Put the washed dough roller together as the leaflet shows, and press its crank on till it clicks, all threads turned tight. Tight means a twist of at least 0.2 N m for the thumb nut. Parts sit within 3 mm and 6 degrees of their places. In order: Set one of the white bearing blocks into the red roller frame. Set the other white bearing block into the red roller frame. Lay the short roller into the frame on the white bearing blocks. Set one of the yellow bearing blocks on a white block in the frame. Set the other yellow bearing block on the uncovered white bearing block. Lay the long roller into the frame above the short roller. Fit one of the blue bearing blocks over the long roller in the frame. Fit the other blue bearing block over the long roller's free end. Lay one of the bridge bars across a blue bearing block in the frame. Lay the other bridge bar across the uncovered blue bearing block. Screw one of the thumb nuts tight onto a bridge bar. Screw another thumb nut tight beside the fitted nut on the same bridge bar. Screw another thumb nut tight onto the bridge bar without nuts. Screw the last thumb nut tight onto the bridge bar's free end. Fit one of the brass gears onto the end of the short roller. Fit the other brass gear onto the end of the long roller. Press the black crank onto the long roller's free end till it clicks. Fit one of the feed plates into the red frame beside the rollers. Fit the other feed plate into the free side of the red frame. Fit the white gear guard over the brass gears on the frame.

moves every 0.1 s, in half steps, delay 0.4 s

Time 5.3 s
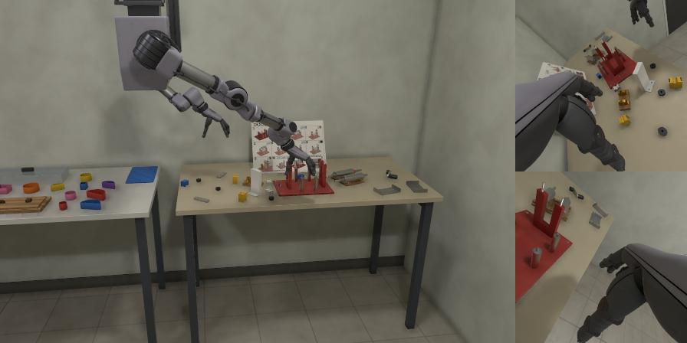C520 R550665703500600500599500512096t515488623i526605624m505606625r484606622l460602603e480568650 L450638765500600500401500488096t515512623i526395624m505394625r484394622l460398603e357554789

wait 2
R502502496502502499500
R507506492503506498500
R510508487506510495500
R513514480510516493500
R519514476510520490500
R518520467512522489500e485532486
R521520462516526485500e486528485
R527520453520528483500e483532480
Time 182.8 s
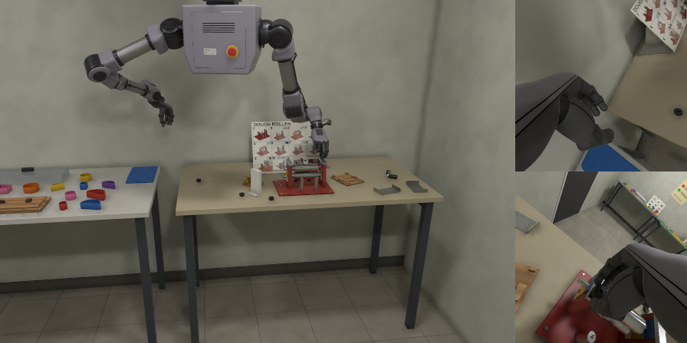C520 R586665767500600499521499402022t514528624i522564625m505565624r488543556l472541551e544595724 L385628787500600501453501411031t515476624i523430625m505430625r487430621l467429609e337549699

R496502499500380500500i500504500r500498507l501498506
R498500500502378500500r500498506l500499505
R498500498502378500500m500501500r500499505l500499503
R498498498502376500500
R500498498502376500500l500500501
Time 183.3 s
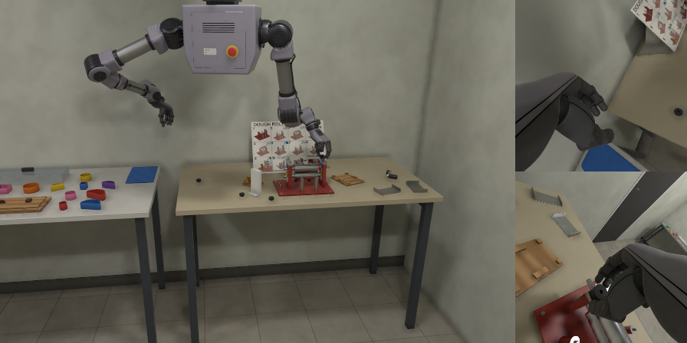C520 R586665767500600499573500432032t514523624i523570625m505570625r488542558l472539553e537599711 L385628787500600501453501412031t515476624i523430625m505430625r487430621l467429609e337549699

R500498498502378500500r500500501l500500501
R500500498502376502500
R500498498502378502500
R502496498502384502500
R502496500502394502500
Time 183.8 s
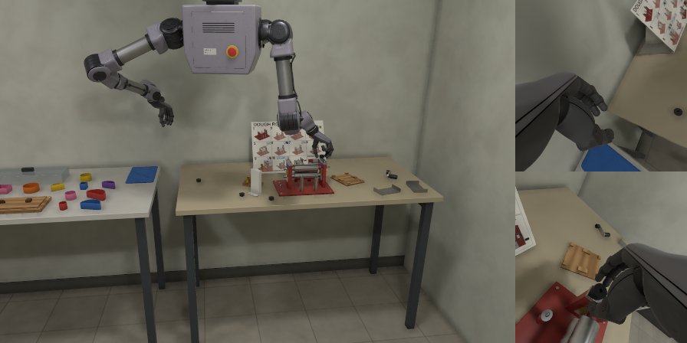C520 R585665767500600499595500531035t514522624i523571625m505572625r489540565l473538559e537599684 L385628787500600501453501412031t515476624i523430625m505430625r487430621l467429609e337549699

R502498500501396504500
R502498500501398504500
R502498500501398504500
R502498500500396502500
R502496502501392504500
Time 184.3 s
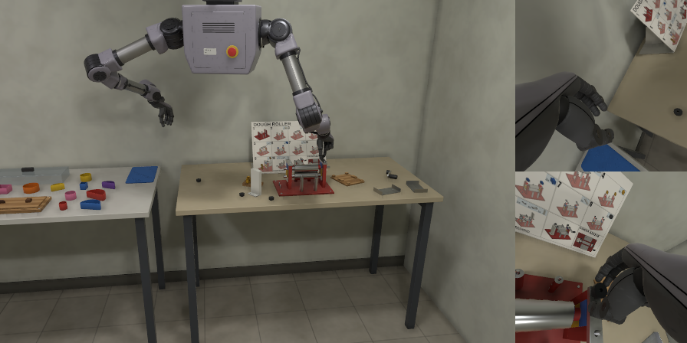C520 R585665767501600499523501597035t514522624i523571625m505572625r489540566l473538560e557591670 L385628787500600501453501412031t515476624i523430625m505430625r487430621l467429609e337549699

R502496502499384504500
R503496504499382504500
R498496502499400504500
R498496502498426502500
R500498500496456503500
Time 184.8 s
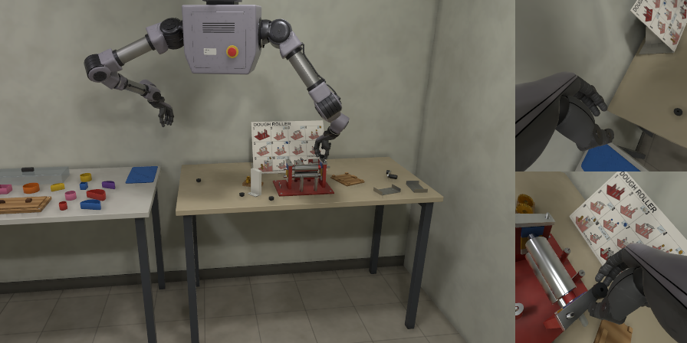C520 R586665766502600499437502578035t514522624i523571625m505572625r489540566l473538560e576583681 L385628787500600501453501411031t515476624i523430625m505430625r487430621l467429609e337549699

R500500500496482501500
R500500500498496500500
hold
hold
Rt501503500i500497500m500496500
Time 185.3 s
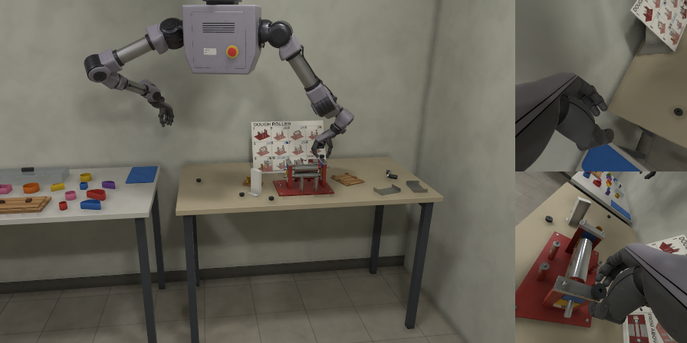C520 R586665767500600500401500513035t514522624i523571625m505572625r489540566l473538560e574586702 L385628787500600501453501411031t515476624i523430625m505430625r487430621l467429609e337549699

R500500500500502500500t501507500i499493500m500493500
Rt500504500i500497500m500500501
R500500500500502500500t500505500i500499500m500499500r500500499l500500499
R500500500500504500500t500499500i500499500m500498500r500500501l500500499
R500500500500506500500t500502500i500496500m500495500r500500501l500500501
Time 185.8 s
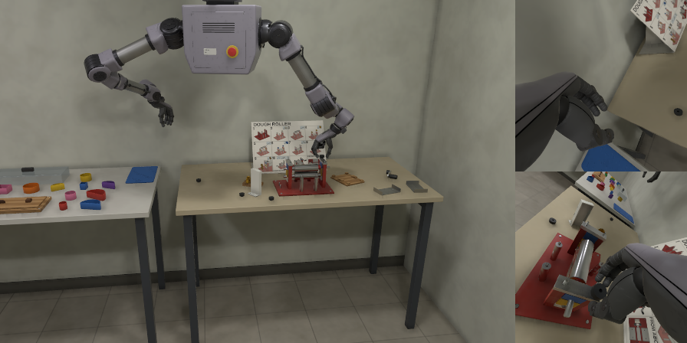C520 R586665767500600500401500511031t515524624i523570625m505570625r489540566l473538560e573586704 L385628787500600501453501411031t515476624i523430625m505430625r487430621l467429609e337549699

R500498498500512500500t500503500m500495500l500500501
R500498500500522500500i500497500
R500500500500544500500i500499499m500499499r500500499
R500500500502568500500t501508498i500496499m500496498r500500497l500500498
R500500498502594500500t502515496i499492498m500493497
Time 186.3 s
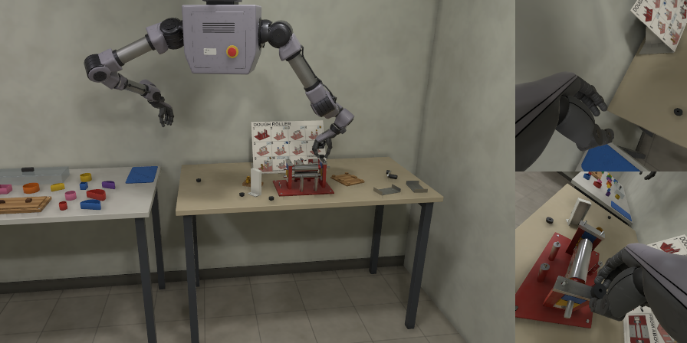C520 R586665767500600500401500515022t515528624i522565625m505565625r489540567l473538560e574586703 L385628787500600501453501411031t515476624i523430625m505430625r487430621l467429609e337549699

R498500498500610500500t502515495m500492497r500500497l500500497
R498502498500612500500t502515495i499490497m500491497r500500497
R498502500502608500500r500500497l500500498
R498500500504606497500r500500497l500500498
R498500500504606497500r500500497l500500498
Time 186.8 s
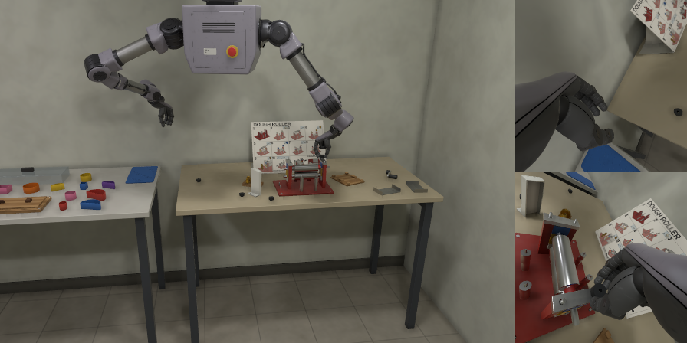C520 R586665767501600499424501565019t515530624i522564625m505564625r489540564l473538558e577584689 L385628787500600501453501412031t515476624i523430625m505430625r487430621l467429609e337549699

R498500500502604498500
R498500502502608498500t502515496r500501498l500501498
R498500502500608498500
R498500502500614498500
R501500504500618498500r500501498l500501498
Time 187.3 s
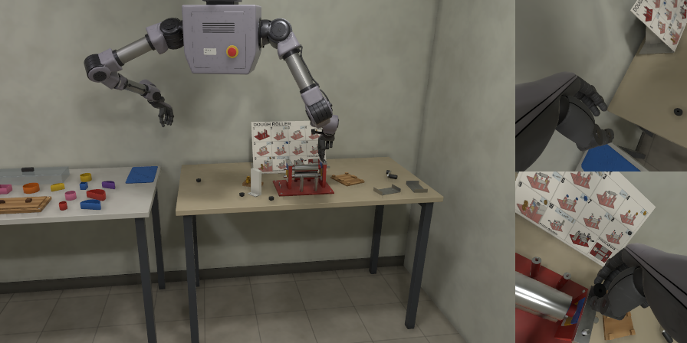C520 R585665767499600499509501600018t515530624i522564625m505563625r489540559l473538555e565587671 L385628787500600501453501411031t515476624i523430625m505430625r487430621l467429609e337549699

R500500502499618496500
R501500504497620496500
R501500504498622498500
R500500502498620498500
R500500502498622498500
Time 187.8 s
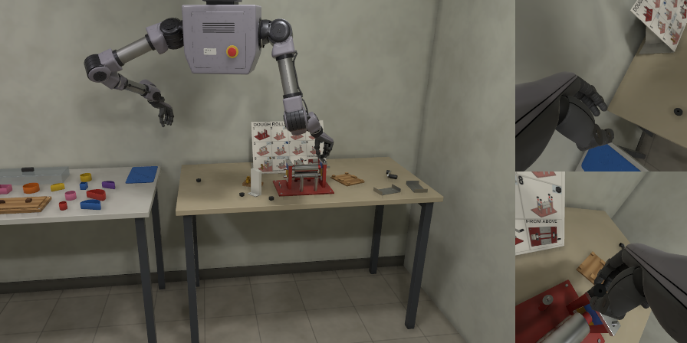C520 R586665767499600500587501549018t515530624i522563625m505563625r488542556l472539552e542597677 L385628787500600501453501411031t515476624i523430625m505430625r487430621l467429609e337549699

R500500502498620498500
R502500502498620500500t503517495i499492498m500493497r500501500l500501499
R502500502498614500500
R502498502496594501500
R500498502496568501500
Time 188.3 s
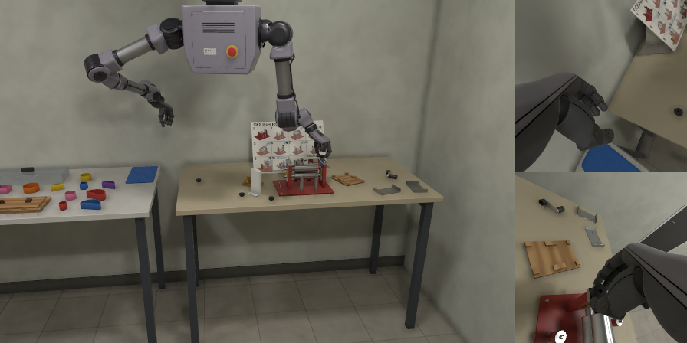C520 R586665767500600501585501448018t514530624i522563625m505563625r488542556l472539551e535600702 L385628787500600501453501411031t515476624i523430625m505430625r487430621l467429609e337549699

R500498502498538500500
hold
hold
R502500502
Rt503515495
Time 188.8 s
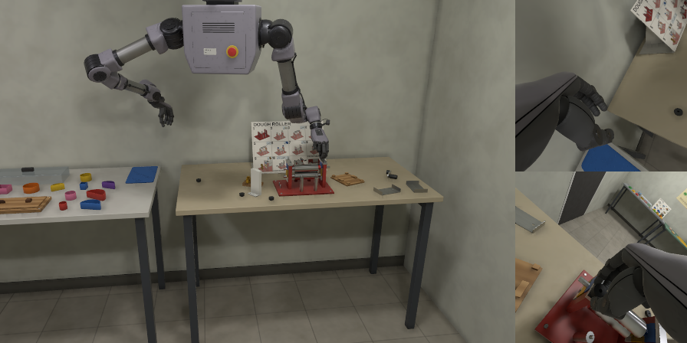C520 R586665767501600500521500402018t514530624i522563625m505563625r488543556l472540550e543595723 L385628787500600501453501411031t515476624i523430625m505430625r487430621l467429609e337549699

Rt503511497i499494498m500494498
Rt501504499i500498499m500498499
R502500502500498500500t499500500i500501500m500501500
R502500500500492500500t500499500
R500500500500482500500i500501500
R500500500500458500500t501499500m500501500
R500500500500430500500t500497500i500503500m500503500
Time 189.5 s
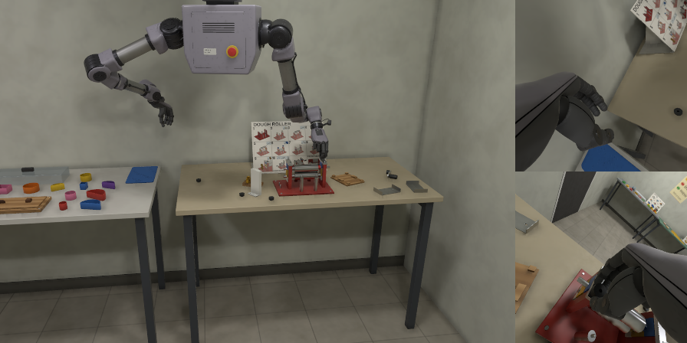C520 R586665767501600500519499402020t515529624i522564625m505564625r488543556l472540550e544594724 L385628787500600501453501411031t515476624i523430625m505430625r487430621l467429609e337549699

R498502500500406500500t500494500i501506500m500507499r500499503l500499503
R496502501500390500500r500498506l501498505
R496502501500382500500m500503500r500497507l501498506
R498500498500380500500r500499505l500499505
R498500498502378500500r500500504l500499504
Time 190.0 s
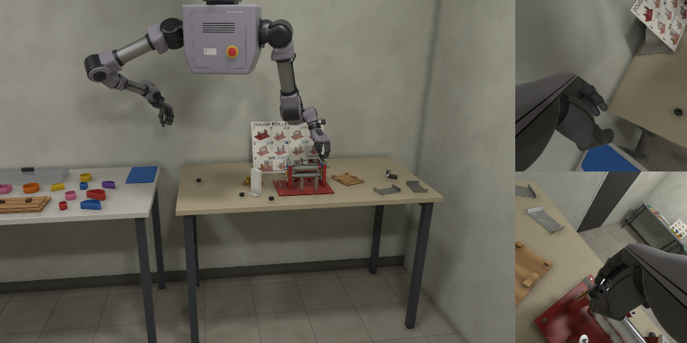C520 R586665768500600500553500415026t515526624i522567625m505567625r488543556l472540550e541597719 L385628787500600501453501411031t515476624i523430625m505430625r487430621l467429609e337549699

R498500498502380500500
R500500498502378500500r500500502
R499500496502376502500
R499498496502378502500
R500498498502382502500
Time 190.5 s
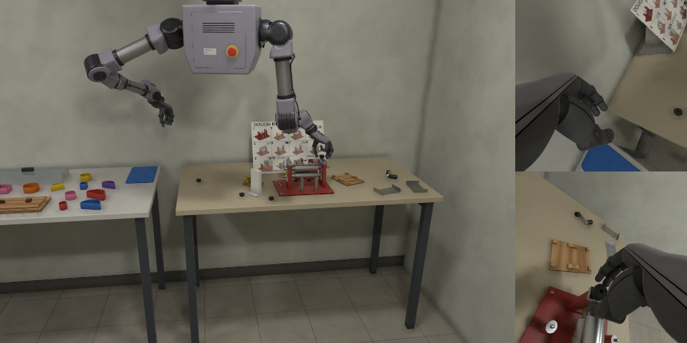C520 R585665768500600499600500502034t515522624i523572625m505572625r489540565l473537559e535601694 L385628787500600501453501412031t515476624i523430625m505430625r487430621l467429609e337549699

R500498500502388502500
R502498500502394502500
R502498498503398504500
R502498498501400504500
R502498500499398504500
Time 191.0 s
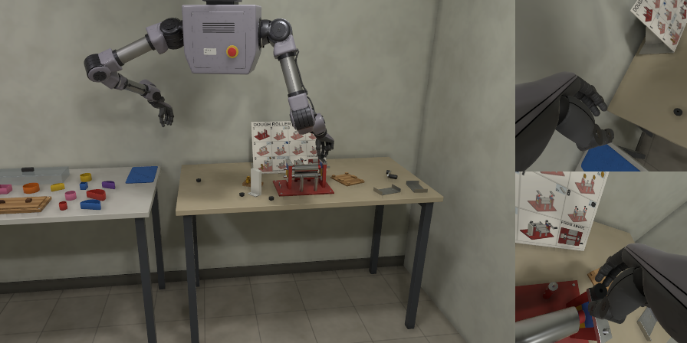C520 R585665767501600499546501589034t515522624i523572625m505572625r489540566l473537559e548594672 L385628787500600501453501412031t515476624i523430625m505430625r487430621l467429609e337549699

R500498502499394504500
R500498502501390504500
R500496500501384504500
R502496502499386504500
R500496502499404504500
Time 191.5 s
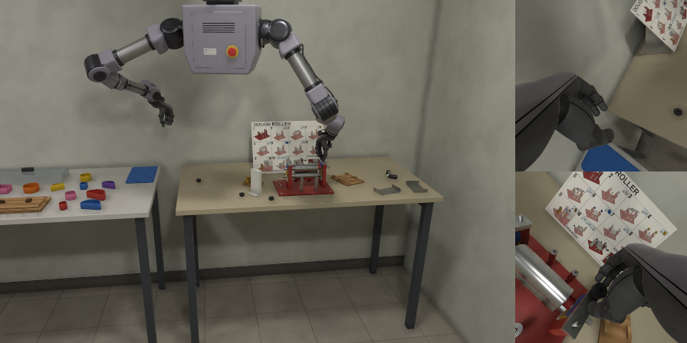C520 R586665767502600499460501592034t515522624i523572625m505572625r489540566l473537559e571585674 L385628787500600501453501411031t515476624i523430625m505430625r487430621l467429609e337549699

R498496502498428502500
R498498498496460501500
hold
hold
hold
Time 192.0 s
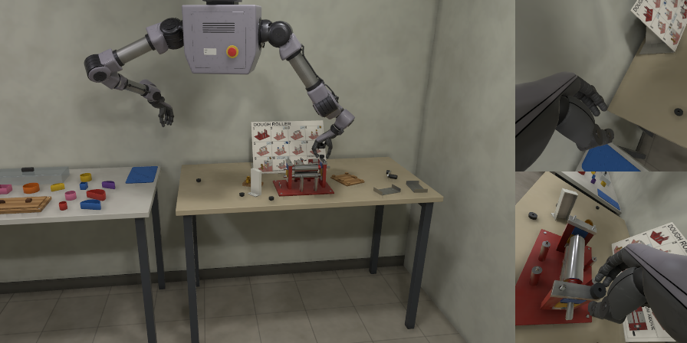C520 R586665767501600501403500524034t515522624i523572625m505572625r489540566l473537559e575585697 L385628787500600501453501411031t515476624i523430625m505430625r487430621l467429609e337549699

R500500500t500503500i500497500m500497500
R502500498500502502500t500504500i500495500m500495500
Rt500504500
R502500498500504500500t500504500i500495500m500495500
Ri500495500m500495500
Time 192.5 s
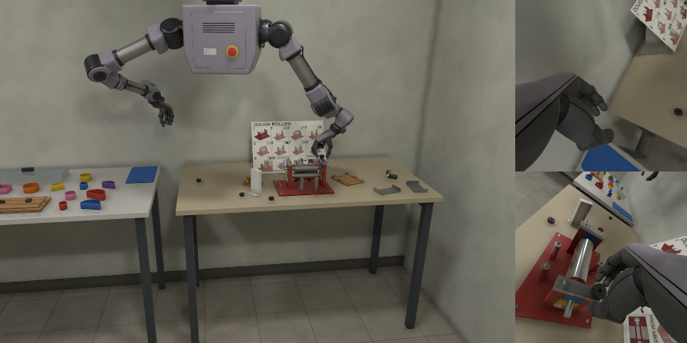C520 R586665767501600500401501513034t515522624i523571625m505572625r489540566l473537559e573586703 L385628787500600501453501411031t515476624i523430625m505430625r487430621l467429609e337549699

R500500500500506500500t500503500
R500500500500514500500t500503500i500500499m500501500
R502500500500528500500t501505499i500497499m500497499r500500499
R500500500500550500500t501510497i499494498m500494497r500500497l500500498
R500500500500572500500t502510497i499492498m500492497
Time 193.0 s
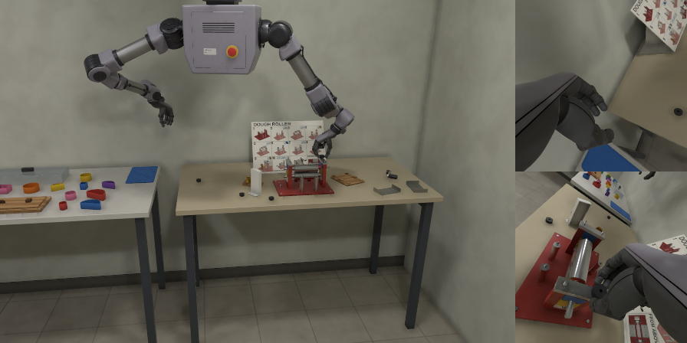C520 R586665766500600500401500515022t515528624i522564626m505565626r489540566l473537559e574586702 L385628787500600501453501411031t515476624i523430625m505430625r487430621l467429609e337549699

R500502500500598498500t501511497r500500497l500500497
R500502500500612498500t502512496i499492498m500492497r500500497
R500500498502614500500t501513496i499491498l500500498
R500500500504606499500r500500497l500500498
R500500500502602498500l500500498
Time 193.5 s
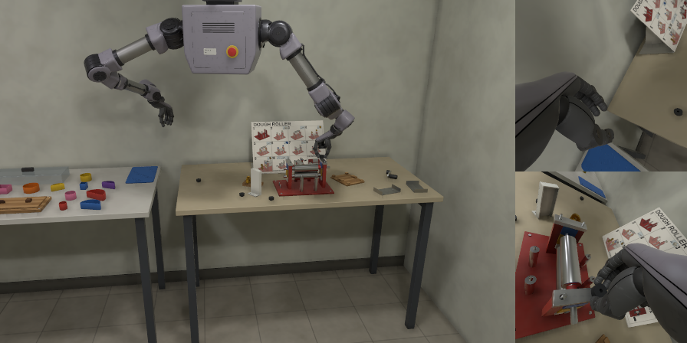C520 R586665766500600499416501554019t515530624i522564625m505564625r489540563l473537557e576585692 L385628787500600501453501412031t515476624i523430625m505430625r487430621l467429609e337549699

R500500500502600498500r500501497l500501498
R500500502502602498500
R500500502499604496500
R500500502499608496500r500501499l500501498
R502502502499614496500
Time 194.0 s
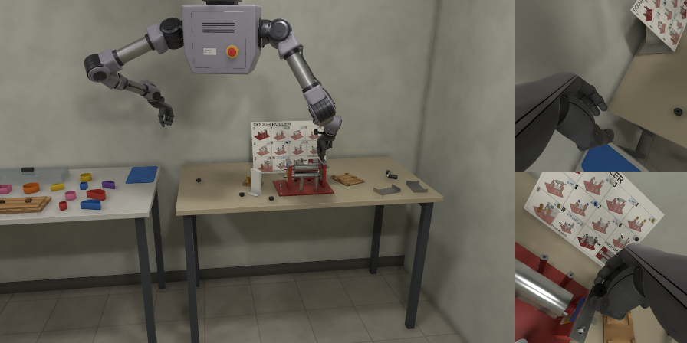C520 R585665767499600499495501600018t515531624i522564625m505564625r489540559l473537554e568586672 L385628787500600501453501411031t515476624i523430625m505430625r487430621l467429609e337549699

R502502502499622496500
R502500502498624498500
R502500500498626498500t501514496m500494498r500501499l500501499
R502500500498628498500
R502500500496626499500
